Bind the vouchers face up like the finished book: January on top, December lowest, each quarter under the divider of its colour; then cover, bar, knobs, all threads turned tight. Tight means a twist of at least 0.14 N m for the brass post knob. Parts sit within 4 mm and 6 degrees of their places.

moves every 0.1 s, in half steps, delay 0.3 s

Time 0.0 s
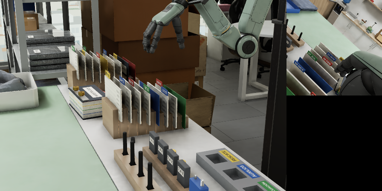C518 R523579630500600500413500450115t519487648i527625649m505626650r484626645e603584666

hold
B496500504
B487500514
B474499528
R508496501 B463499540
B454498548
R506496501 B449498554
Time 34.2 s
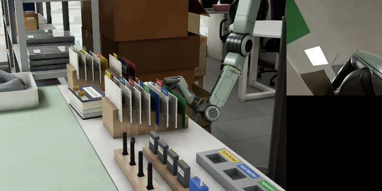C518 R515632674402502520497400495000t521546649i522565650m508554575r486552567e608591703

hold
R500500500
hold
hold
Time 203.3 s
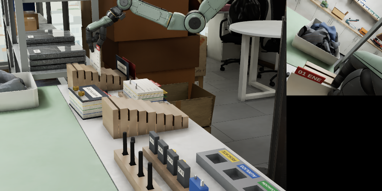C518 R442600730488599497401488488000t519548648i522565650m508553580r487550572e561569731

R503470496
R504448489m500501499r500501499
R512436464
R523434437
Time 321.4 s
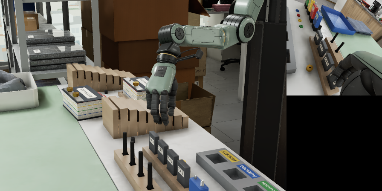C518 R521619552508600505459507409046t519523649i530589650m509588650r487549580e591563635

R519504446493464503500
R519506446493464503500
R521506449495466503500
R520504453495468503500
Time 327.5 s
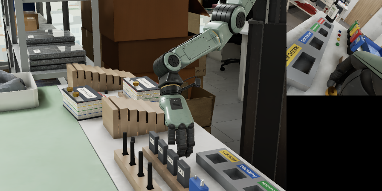C518 R530636527500600500517500402015t520537648i531572650m508570650r487552567e577551614

R483446552
R475450573501500496500
R471456586
R470462594503500496500
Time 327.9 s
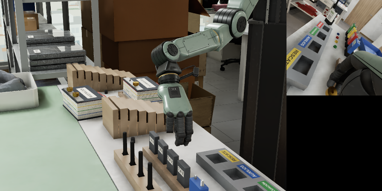C518 R529626532500600500518500402015t520537648i531572650m508570650r487552567e579555618

R469468596
R469472596503500496500
R469476598
R469478600503500496500
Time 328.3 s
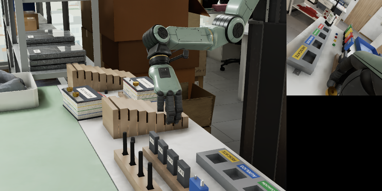C518 R522616553502600501518500402015t520537648i531572650m508570650r487552567e580563632

R471480601503502496500t500525492m500490496
R471480601
R471480601502502498500
R470482602
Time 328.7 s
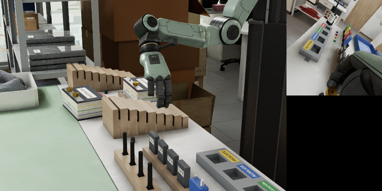C518 R516612572504600501517501402015t520537648i531572650m508570650r487552567e579565639

R470484602502502498500
R470484602502504498500
R471484601
R473486601500504500500
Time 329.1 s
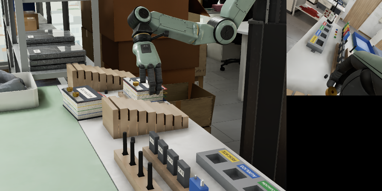C518 R509607594504600502516501401015t519537648i532572650m509571650r487552567e577567648

R473486601500504500500
R472486603502504500500
R472488603502504500500t503524492i497486495
R474490603502506500500
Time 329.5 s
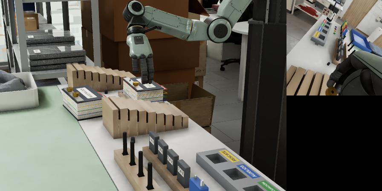C518 R503604617504600501513501401015t519537648i532572650m509571650r487552567e574566657

R474490603502506502500
R475492601500506502500
R477494602500506502500
R475498601502506502500
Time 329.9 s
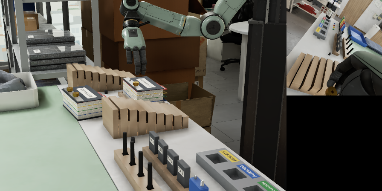C518 R496602639504600501509501400015t520537648i531572650m509571650r487552567e571564667

R477502600502506502500
R480506594502506502500
R481512586502506502500
R484518572502506502500
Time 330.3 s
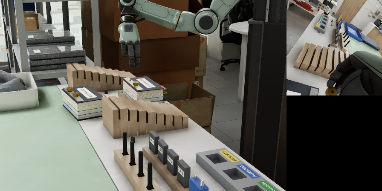C518 R491601662502600500504500400015t520537648i531572650m509571650r487552567e566561677

R488526557500504502500
R492530535
R497530518502502502500
R499518508
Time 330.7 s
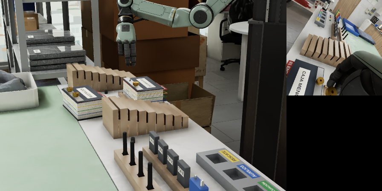C518 R486604680501600500500500400015t520537648i531572650m509571650r487552567e563556686

R502506502
hold
hold
R500520498
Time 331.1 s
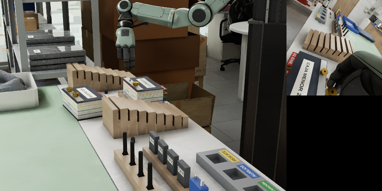C518 R485610684500600500499500400015t520537648i531572650m509571650r487552567e563555689

R500538498
R502538498
R500528500
R500520500
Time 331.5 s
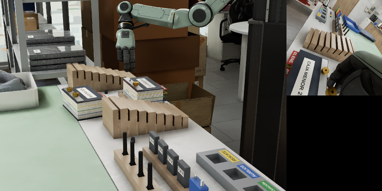C518 R486613684500600501499500400015t520537648i531572650m509571650r487552567e563555689

R500512500
R500508500t503525492
R500508500
R500506500
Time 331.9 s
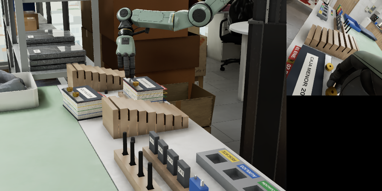C518 R486619684500600500499500400015t520537648i531572650m509571650r487552567e563555689

R502506500
R502506500
hold
hold
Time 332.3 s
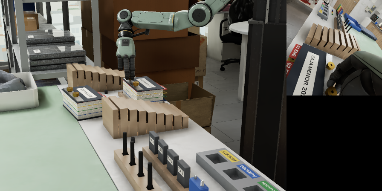C518 R485620684500600501499500400015t520537649i531572650m509571650r487552567e562555689

R502500500
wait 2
R500500500500508500500
R500500500500518500500
R502500500500534500500
R500500500500550500500
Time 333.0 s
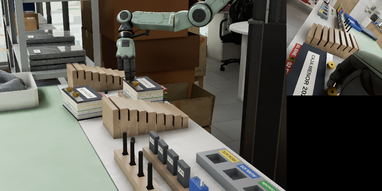C518 R485621683500600500499500400015t520537649i531572650m509571650r487552567e563555689

R500500500500566500500
R500500500500578500500
R500500500500580502500
R500502498500578502500
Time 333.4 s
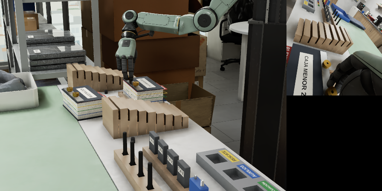C518 R485621684500600500474500404015t520537649i531572650m509571650r487552567e570562687

R500500498502574500500
R498500498502570500500
R498502500502566502500
R500500498502564502500
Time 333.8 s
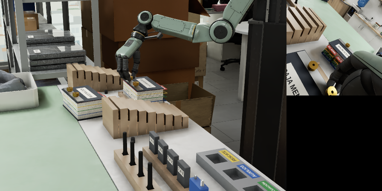C518 R485621684500600499424500435015t520537649i531572650m509570650r487552567e586573682

R498500498500562500500t504525491i497486495
R498502500500560500500
R498500500502560500500
R498500498502562500500
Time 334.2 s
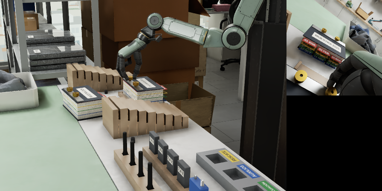C518 R486621684500600500402500481015t520536649i531572650m509570650r487552567e597578675

R498500498502562500500
R496500497502562498500
R496500497500562498500
R496500499500564500500
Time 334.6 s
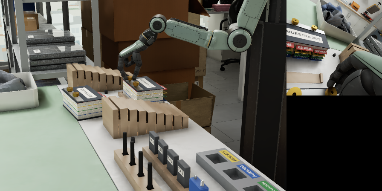C518 R486621684500600499404500528015t521536648i531572650m509570650r487552567e600579671

R496500499502568500500
R496500497502570498500
R496500499500574498500
R496500499500578498500
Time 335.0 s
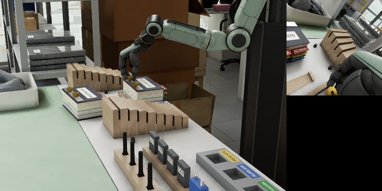C518 R486621684499600499428500569015t520536648i531571650m509570650r487552567e596578667

R496500499500580498500
R496500499500580498500
R496500499500580498500
R496500499500576498500
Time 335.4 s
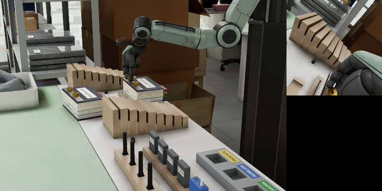C518 R486621684499600500477500597015t520536648i531571650m509570650r487552567e583572663

R496500501498570498500
R496498501498566498500
R498498502498558498500
R498498502498536498500
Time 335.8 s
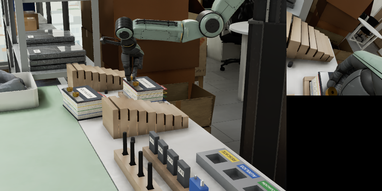C518 R486621684499600501536500593015t520536648i531571650m509570650r487552567e565560661

hold
hold
R496498499t504521493i498489496m499492496
R494498497t501508498i499496499m500497499
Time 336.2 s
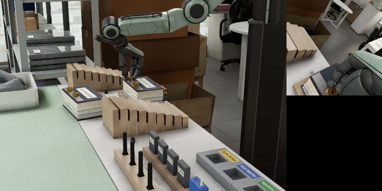C518 R486621684500600500570500572015t520536648i531571650m509570650r487552567e552547663

R494498497500498500500t500499500i499500500m501500500
R494498499500496500500i500500499m501500500
R496498499500494500500t500499500i500500499m500500499
R496498499498490500500t500499500
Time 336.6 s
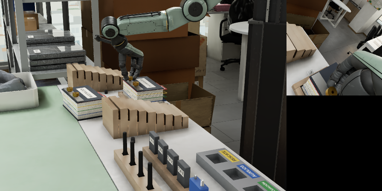C518 R486621684500600500570500571016t520536648i531572650m509571650r487552567e551546663

R496498497498478500500t500497500i500502500m499501499
R498498498500464500500t500494500i500507500m499507499r500499503
R498498498500448500500t500496500i499508500m499509499r500497507
R500500498500436500500t500499500i500505500m499508499r500497508
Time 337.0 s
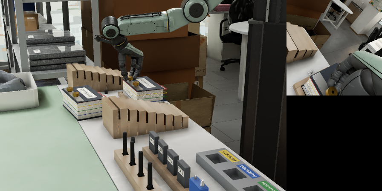C518 R485621684500600500566500575020t519534648i531574650m509574650r487552567e554549662

R502500498500430500500t500502500i500501500m500503500r500498508
R502500498502426500500m500499500r500500506
R502502500502422500500r500500504
R504502501500422500500
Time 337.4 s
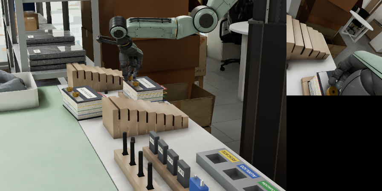C518 R485621683500600499536501593033t519530648i531581650m508582649r487549573e564559661

R502502500500422500500
R502500500500424502500
R502502500500426502500
R502502500500428500500
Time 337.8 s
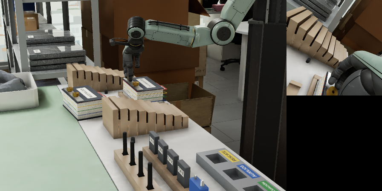C518 R486621683500600500479500598030t519532648i531581650m508581649r487548579e581571663

R500502500500432500500
R500500500498436502500
R500500500498438502500
R500502502498440500500
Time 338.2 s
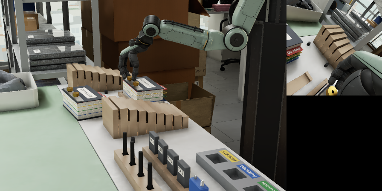C518 R486621683501600501429500570030t519532648i531581650m508581649r487548579e595577667

R500502502498440500500
R500500502498440502500
R500500502498440502500
R500500500498440500500
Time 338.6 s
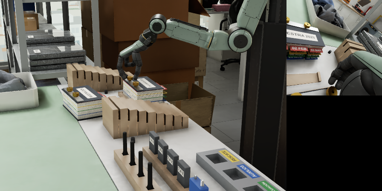C518 R486621683500600501404500529030t519532648i531581650m508581649r487548579e600579670

R500500500500440500500
R500502502500436500500
R500502502498434498500
R500500502498432498500
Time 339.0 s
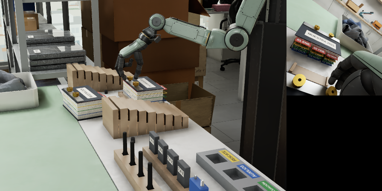C518 R486621684500600500401500483030t519532648i531581650m508581649r487548579e598578675

R500500502498428498500
R500500502500424498500
R500498500500422500500
R500498500498422500500
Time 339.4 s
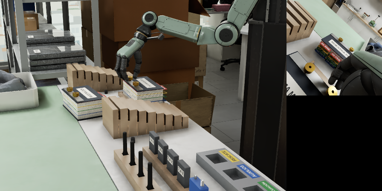C518 R486621684499600500422500438030t519532648i531581650m508581649r487548579e588574681

R500498500498430498500
R498498500500440498500
R500498500500462498500
hold
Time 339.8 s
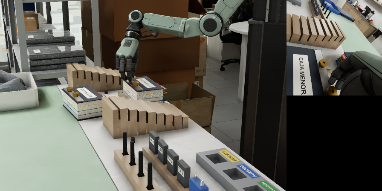C518 R486621684499600500470500405030t519532648i531581650m508581649r487548579e572563687

hold
hold
hold
Rt500504500i500496500m500496500
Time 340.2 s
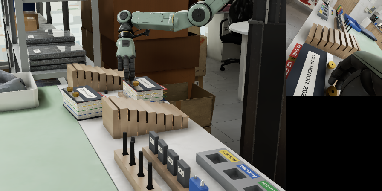C518 R486621684500600500499500400030t519532648i531581650m508581649r487548579e562555689

hold
Rt500504500i500496500
Rt500504500i500496500m500496500
Ri500496500
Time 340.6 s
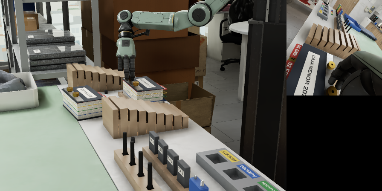C518 R486621684500600500498500400029t519532648i531580650m508580649r487548579e562555689

Rt500499500i500496500m500496500
Rt500505498i499498499m500499499
Rt502520494i498492497m500493497r500500497
Rt504532488i497486495m499488494r500500496
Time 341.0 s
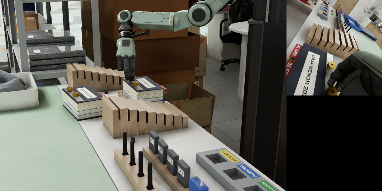C518 R486621684500600500498500400020t519536649i531575650m508575650r487548579e562555689

R500500500500502500500t504533487i498484495m499486494
R500500500500516500500i498483494m499486494r500500497
R500500498500532500500t504530488r500500497
R500500498502552500500t503528489i497484494m500488495r500500497
R500500498502568500500t503526490i497486495m500490496r500501497
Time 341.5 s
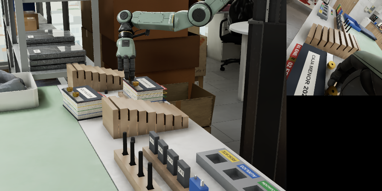C518 R486621684500600500498500400015t519539648i531575650m507574649r487548576e562555689

R502500498500576502500t503524491i497487495m500491496r500501497
R500500498500578502500t502523492i498488496r500501497
R500500498500576500500t502521493i498489496m500492497r500501497
R500500498502572500500i498489497m500493497
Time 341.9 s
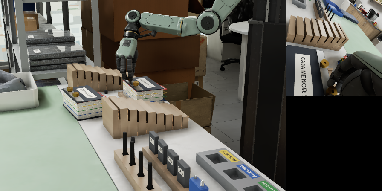C518 R486621684501600500461501408015t519539648i531574650m508573649r487549572e574565687

R500500498502570502500t502520493r500501498
R500500498502568502500i498490497r500502499
R498500498502564500500
R498502498502562500500
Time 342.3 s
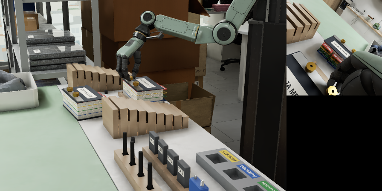C518 R486621684501600500417501444016t519539648i531574649m508573649r487550569e589574680

R498500500502560500500
R498500500502560500500
R498502498502560500500t503522493i498488496m500491497
R498500500500560500500
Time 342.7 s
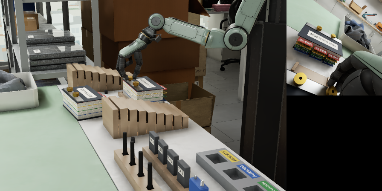C518 R486621684500600500400500491016t519539648i531574650m508574649r487552568e599578674

R498500500500558500500
R498500498502560498500
R498500498502564498500t503521493i498489496m499492496
R498502500502566498500t503520494i498490497
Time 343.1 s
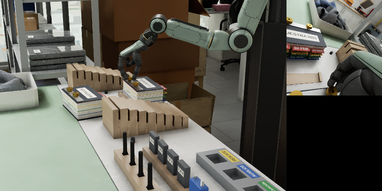C518 R486621683500600499407500536016t519539648i531574650m508574649r487552568e600579670

R498500500500570498500m499493497
R498500500500574498500
R498502500500576498500
R498500500500580498500
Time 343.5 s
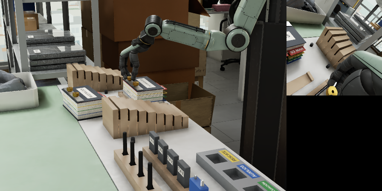C518 R486621683499600500434500575016t519538648i531574650m508573649r487552568e595577666

R498500500501582496500
R498500502501578496500
R498500502500574498500t503518494
R498500502500568498500
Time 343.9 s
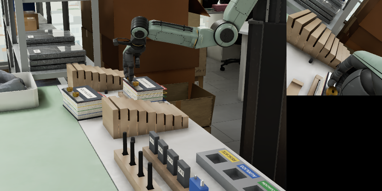C518 R486621683498600499487500599016t519539648i530574650m507573649r487552568e580570662

R500500502499558496500
R500500500498534498500
hold
hold
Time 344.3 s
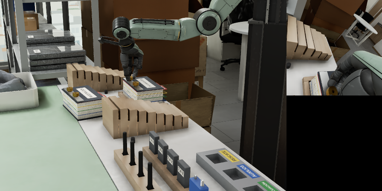C518 R485621683498600501542500591016t519539648i530574650m507574649r487552568e562558661

Rt503519494i499489496
Rt502515496i499492498m500494498
Rt501505499i499497499m500498499
R500500500500498498500t500499500i499500500m500501500
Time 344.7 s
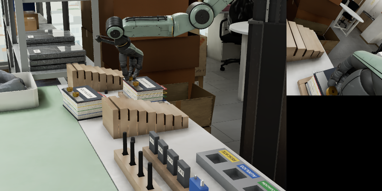C518 R485621683499600501555500583016t519539648i530574650m507574649r487552568e557553662

R500500500500496500500i500501500
R500500500500492500500i500501500m500501500
R502500500500478500500t500499500i500501500m500501500
R502500500500462500500t500497500i500503500m500503500
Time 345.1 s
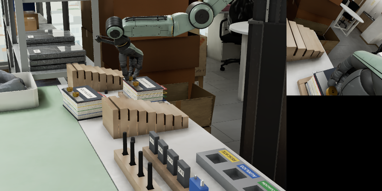C518 R485621683500600500555500584018t519537649i530575650m507574649r487552568e557553662

R502500498500446500500t500496500i500504500m500505500
R502500498500432500500m500503500r500499501
R502502500500424500500m500502500r500498505
R502502500500420500500t500499500m501501500r500499506
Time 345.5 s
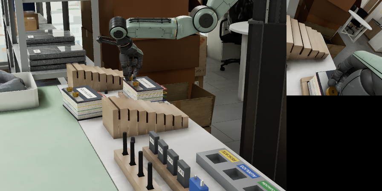C518 R485621683500600500540500592022t519536648i530577650m507576649r487552568e563558661

R502500500500420502500r500499506
R502500500500422502500r500499506
R502500500500424502500r500498505
R502502500500428502500r500499504
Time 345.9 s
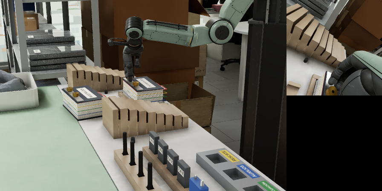C518 R486621683501600500484500599028t519533648i531580650m507580649r487550572e580570662

R500502500500432502500
R500502502500434502500
R500500502498438500500t501499500r500500501
R500500500498440500500
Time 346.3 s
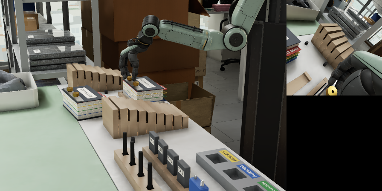C518 R486621683500600500433500574029t519532648i531580650m508580649r487549578e595577666

R500500502498440502500
R500502502498440502500
R500500502498440500500
R500500502498440500500
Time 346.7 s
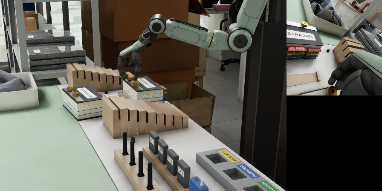C518 R486621683500600501406500533029t519532648i531580650m508580649r487549580e600579670

R500500502498440500500
R500500502500438500500
R500500502500434500500
R500500500498432500500
